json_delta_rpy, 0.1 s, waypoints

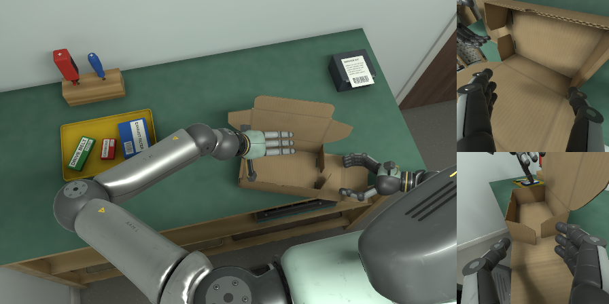R 382 -190 894, 42 84 -33, 89 -45 0, 76, tips 0 -48 145, 23 45 147, 0 46 147, -23 46 147. L 500 29 964, 22 -59 -77, 31 79 -52, 124, tips 0 71 145, 23 -74 147, 0 -70 147, -23 -71 146. Base. Camera 48 245 2004, 40 -9 -91, -22 -98 0

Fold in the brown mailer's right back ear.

{"right": {"position": {"x": 0.2, "y": 0.4, "z": -0.2}, "rotation": {"roll": 0.0, "pitch": -0.1, "yaw": 0.0}, "grip": 0.59, "thumb": {"thumb_x": 0.0, "thumb_y": 2.0, "thumb_z": 0.0}, "index": {"index_x": 0.0, "index_y": -2.0, "index_z": 0.0}, "middle": {"middle_x": 0.0, "middle_y": -2.0, "middle_z": 0.0}, "ring": {"ring_x": 0.0, "ring_y": -2.0, "ring_z": 0.0}}, "left": {"position": {"x": -5.4, "y": -13.1, "z": 7.3}, "rotation": {"roll": -2.3, "pitch": 6.4, "yaw": -0.1}, "grip": 1.00, "thumb": {"thumb_x": 0.0, "thumb_y": 4.0, "thumb_z": 0.0}, "index": {"index_x": 0.0, "index_y": -0.3, "index_z": 0.1}, "middle": {"middle_x": 0.0, "middle_y": -2.1, "middle_z": 0.0}, "ring": {"ring_x": 0.0, "ring_y": -0.7, "ring_z": 0.1}}, "base": {"forward": 0.0, "left": -0.1, "turn_left": 0.0}}
